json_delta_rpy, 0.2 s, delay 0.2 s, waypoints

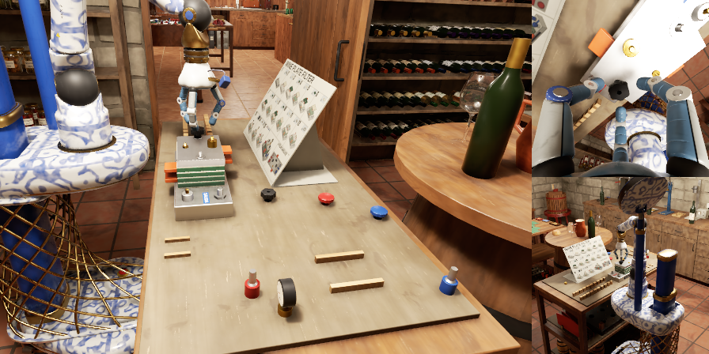R 378 -195 174, -1 0 -100, -98 -20 1, 53, tips 0 -35 147, 30 17 147, -29 18 146. Base. Camera 329 -1116 479, 22 87 -45, 97 -22 4

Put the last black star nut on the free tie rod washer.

{"arm": {"position": {"x": 38.2, "y": -59.0, "z": 6.0}, "rotation": {"roll": 1.0, "pitch": 2.0, "yaw": 41.6}, "thumb": {"thumb_x": 0.0, "thumb_y": 0.2, "thumb_z": 0.0}, "index": {"index_x": -0.2, "index_y": 0.0, "index_z": -0.1}, "middle": {"middle_x": -0.6, "middle_y": 0.8, "middle_z": -0.1}}, "base": {"forward": 0.0, "left": 0.4, "turn_left": 0.0}}
